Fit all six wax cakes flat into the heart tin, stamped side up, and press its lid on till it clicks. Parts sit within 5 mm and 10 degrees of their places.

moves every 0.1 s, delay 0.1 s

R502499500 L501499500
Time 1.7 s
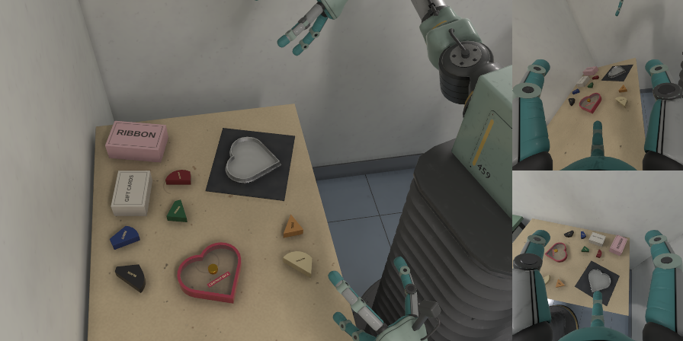C550 R513673491419553476496535593142t500418647i571541647m429541647e586674562 L542711367455507589588488546142t500582647i571459647m429459647e622752315

Re494504499
Re487510498
Re480516497
Re478517496
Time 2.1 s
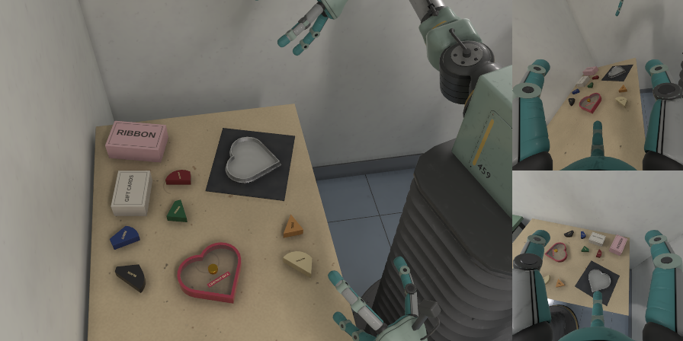C550 R513673491419553476496536593142t500418647i571541647m429541647e583677562 L542711367455507589588488546142t500582647i571459647m429459647e622752315

Re480515496
R501498499e481513496
Re483509495 L502498499
Re484509496
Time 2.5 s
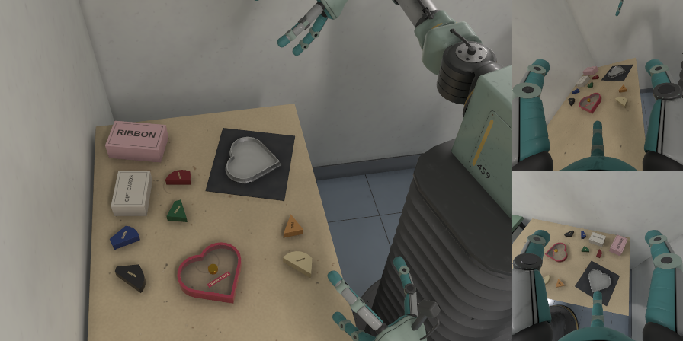C550 R513673491419553476496536593142t500418647i571541647m429541647e578681560 L542711367455507589588488546142t500582647i571459647m429459647e622752315

hold
Re487507497
hold
Re489506497
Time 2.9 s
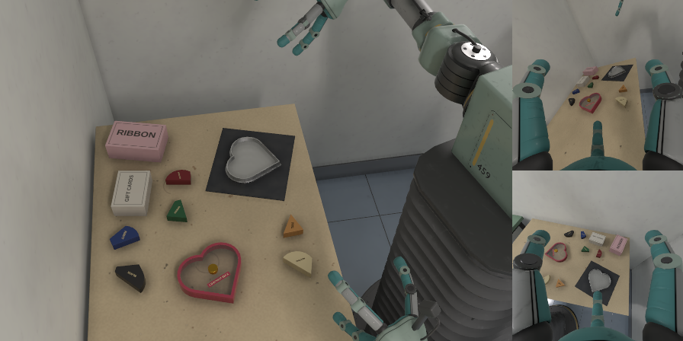C550 R513673491419553476496536593142t500418647i571541647m429541647e574684559 L542711367455507589588488546142t500582647i571459647m429459647e622752315

hold
Re491505497 Le498501501
hold
Re492505497 Le499500502
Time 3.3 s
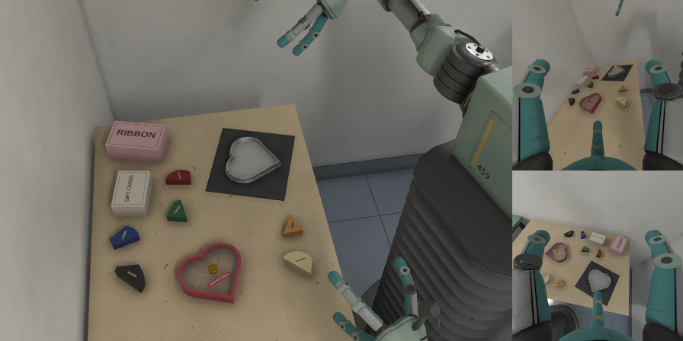C550 R513673491419553476496536593142t500418647i571541647m429541647e572685559 L542711367455507589588488546142t500582647i571459647m429459647e622752315

hold
hold
R503502496500501498500t500503500i497498500m503498500e491500496 Le499500501
R504507490501501495500t500512500i490494500m510494500
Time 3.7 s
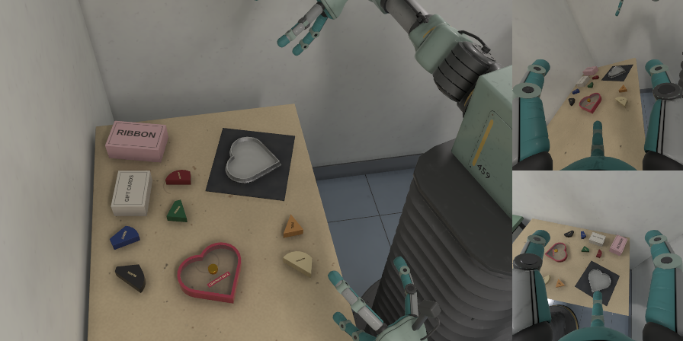C550 R513674491419554476497536593142t500420647i569540647m431540647e571686558 L542711367455507589588488546142t500582647i571459647m429459647e622752315

R505517480501502490500i490494500m510494500
R506527470501503484500t500510499i491495499m509495499
R507538459502505479500t500507499i491495499m509495499
R508546451503506474500t500506500i490495500m510495500
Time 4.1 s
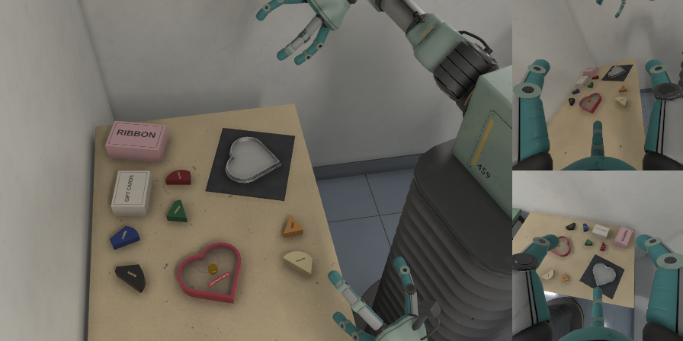C550 R514683481429567480506534594114t500434646i556532646m444532646e563680554 L542711367454507589588488546142t500582647i571459647m429459647e622752315

R509551445504507472500t500505500i489494500m511494500
R510554443504508471500t500506500i489494500m511494500
R510555443503509471500t500507500i490494500m510494500
R510555444502511473500t500508500i490494500m510494500
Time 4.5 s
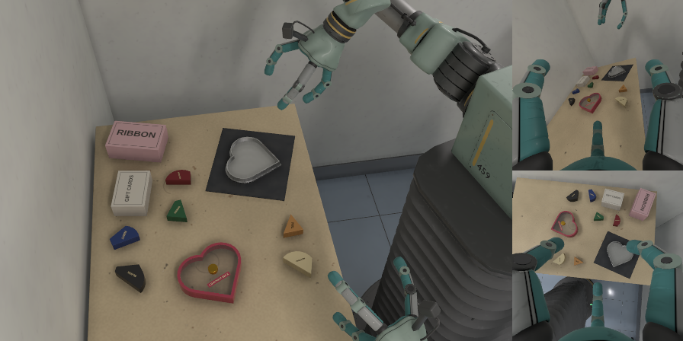C550 R517699466449585488522527594093t500440646i545526646m455526646e545669540 L542711367455507589588488546142t500582647i571459647m429459647e622752315

R510555444501513475500t500509500i490494500m510494500
R510555444500515477500t500509500i496497500m504497500e452508437
R511555444499518480500t500509500i496497500m504497500
R511555444499520482500t500511500i497498500m503498500
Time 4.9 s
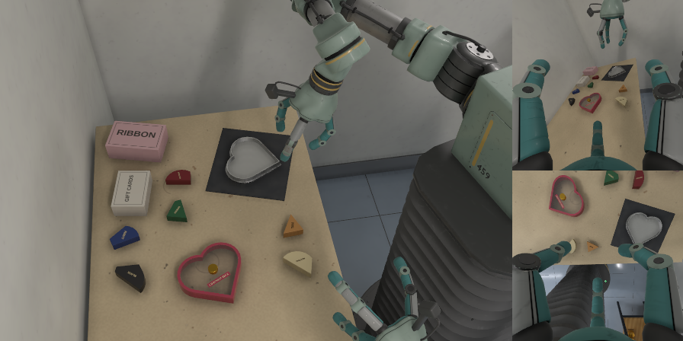C550 R520718448473596495543517589074t500451646i537521647m463521647e528671520 L542711367455507589588488546142t500582647i571459647m429459647e622752315

R511555444499521484500t500503500i494497499m506497499
R510556445499521484500t500512498i481490495m519490495
R509557450500520486500t500501500i499499500m501499500
R508557457500518488500t500512498i490494497m510494497
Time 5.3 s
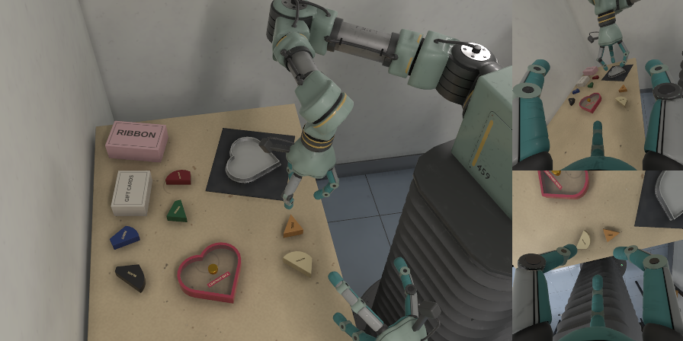C550 R524739428492600499567506574051t500461646i527515645m473515645e518682500 L542711367455507589588488546142t500582647i571459647m429459647e622752315

R507553468501514491500t500499501i509505502m491505502
R505548477500510494500
R504545486500506497500
R502542492500503498500
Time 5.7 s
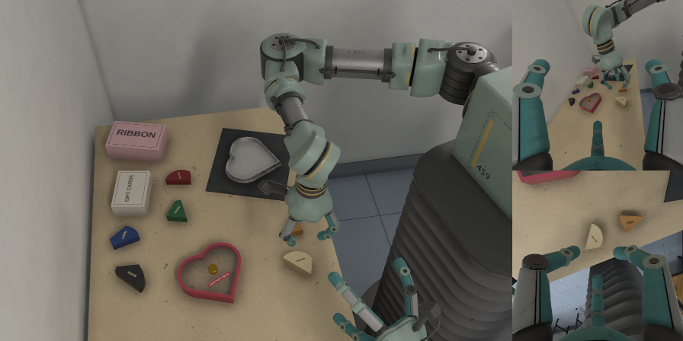C550 R525753420499600500575500566060t500461646i533519646m467519646e515694490 L542711367455507589588488546142t500582647i571459647m429459647e622752315

R502536496500502499500
R501527498
R501515500
R501506500
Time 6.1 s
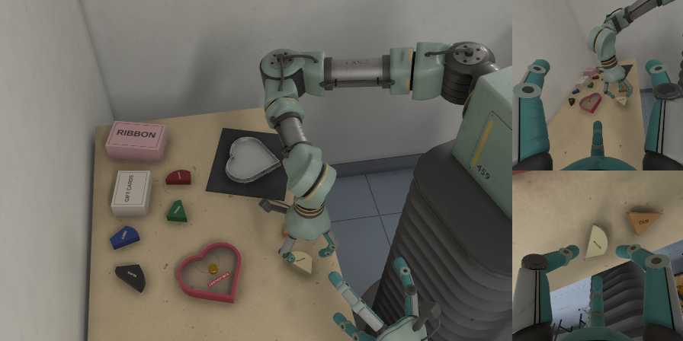C550 R525764419500600501576499565062t500461647i534519646m466519646e516701488 L542711367455507589588488546142t500582647i571459647m429459647e622752315

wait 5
R501498501
hold
hold
R501505502t500501500
R501512502
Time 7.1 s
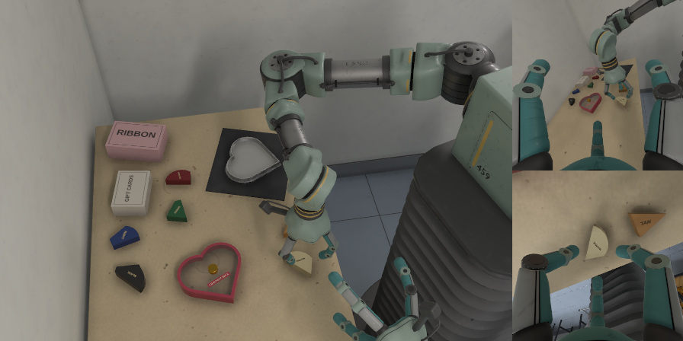C550 R525764419500600500576500565062t500461647i534519646m466519646e516702489 L542711367455507589588488546142t500582647i571459647m429459647e622752315

R500522503500499500500
R499527503t500504500i497498500m503498500
R499526503t500503500
R500522502t500506499i492496499m508496499
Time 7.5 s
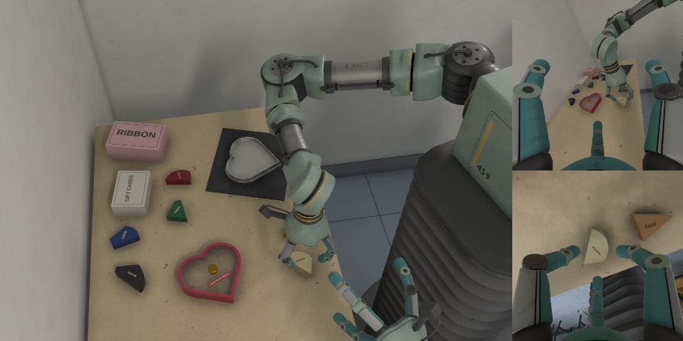C550 R525771420500600500576499565059t500463647i533519646m467519646e517706489 L542711367455507589588488546142t500582647i571459647m429459647e622752315

R501513501t500501500i499500500m501500500
R501506501499500501500t500505499i495497499m505497499
Rt500499501i501501501m499501501
Rt500503501i498499501m502499501
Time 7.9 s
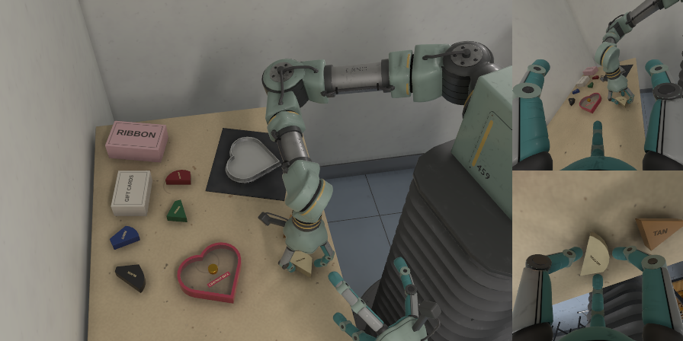C550 R525776420500600500576500566049t500467646i528516646m472516646e518709490 L542711367455507589588488546142t500582647i571459647m429459647e622752315

R501498500500500500500t500510501i492495501m508495501
Rt500502500i499499500m501499500
R501499500t500506498i493496498m507496498
Rt500508497i489494496m511494496
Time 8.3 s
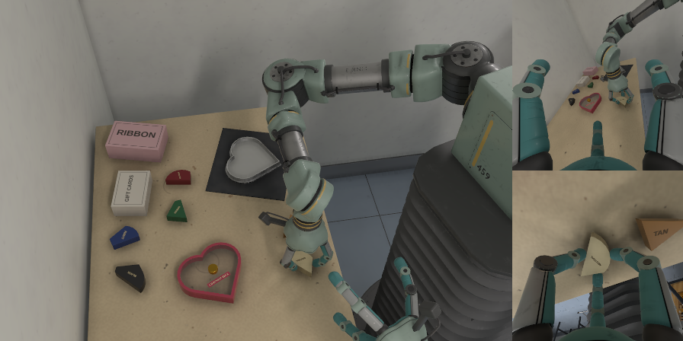C550 R525776420500600500576500566042t500471647i525515647m475515647e518709490 L542711367455507589588488546142t500582647i571459647m429459647e622752315

R501499501t500510496i488493495m512493495
Rt500509497
hold
Rm510494496
Ri490493496
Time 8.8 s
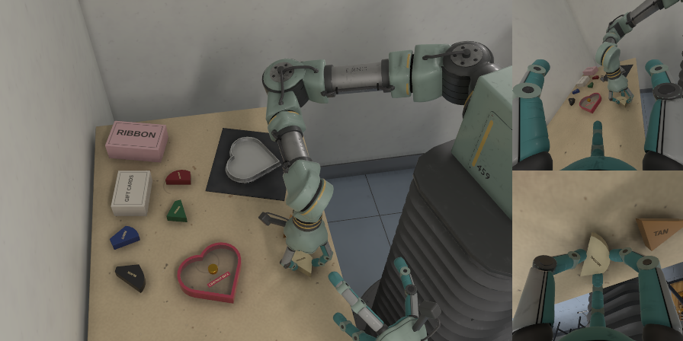C550 R525776420500600500575500566038t500473646i524514646m477514646e518709490 L542711367455507589588488546142t500582647i571459647m429459647e622752315

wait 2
R501491500
R500483502500499500500
R496470509500494500500
R490462520500487500500
R480468539500475500500
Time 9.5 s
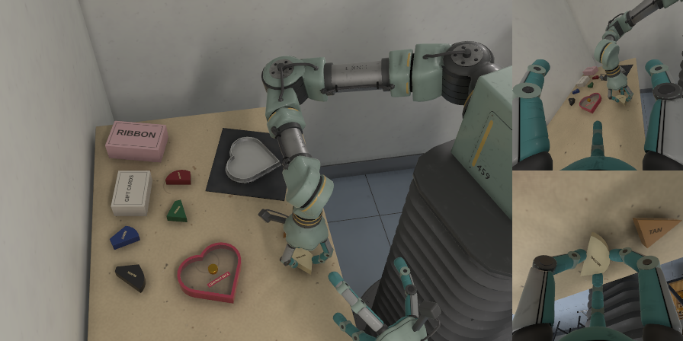C550 R524769422500600500572500569038t500473646i524514646m477514646e517703492 L542711367455507589588488546142t500582647i571459647m429459647e622752315

R471480556500464500500
R464492569500456500500
R461497575500452500500
R460498576500451500500
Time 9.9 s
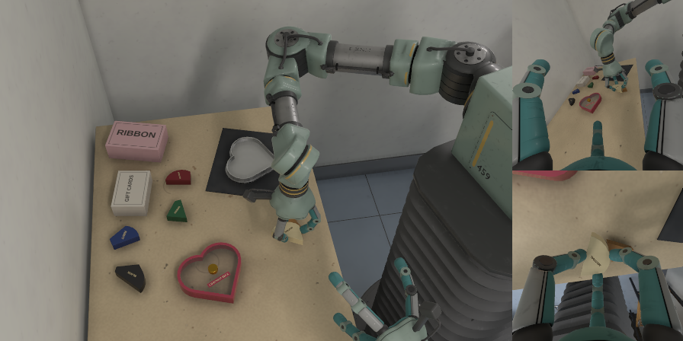C550 R514764442500600500536500593038t500473646i524514646m477514646e522694511 L542711367455507589588488546142t500582647i571459647m429459647e622752315

R460499576500450500500
R460499575500450500500
R461499575500450500500
R461498574500451501500
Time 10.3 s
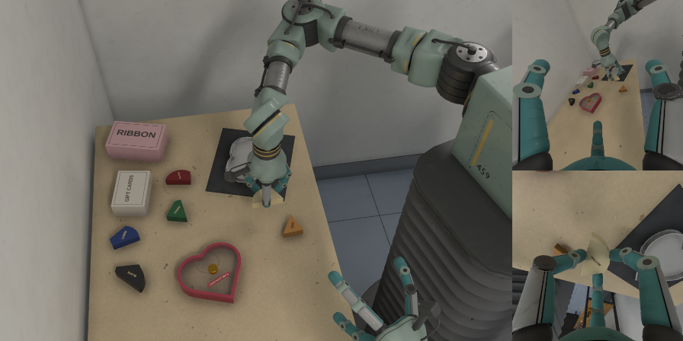C550 R500764467501600499482501598038t500473646i524514646m477514646e532690528 L542711367455507589588488546142t500582647i571459647m429459647e622752315

R463499572500452501500
R467502563501458501500
R474507551501465500500
R484513532501477500500
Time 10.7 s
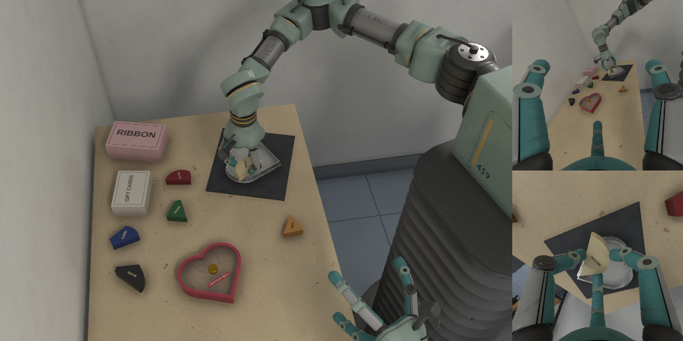C550 R490765486500600499442501582038t500473646i524514646m477514646e538688536 L542711367455507589588488546142t500582647i571459647m429459647e622752315

R492516517
R498512505
hold
hold
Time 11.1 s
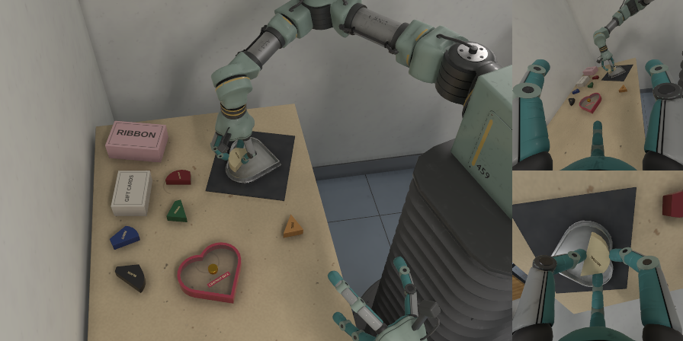C550 R487770493501600500430501572038t500473646i524514646m477514646e539690536 L542711367455507589588488546142t500582647i571459647m429459647e622752315

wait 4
R502498499
hold
hold
R501498499
hold
hold
R501500499500498500500
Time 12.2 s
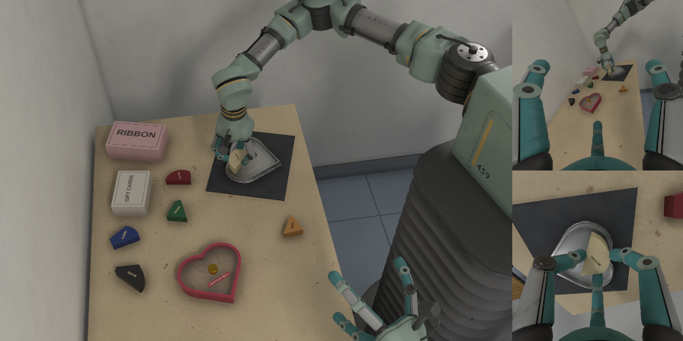C550 R487770492501600500431500572038t500473646i524514646m477514646e538690536 L542711367455507589588488546142t500582647i571459647m429459647e622752315

R501502499
R501505499500497500500
R500507499
R500507500
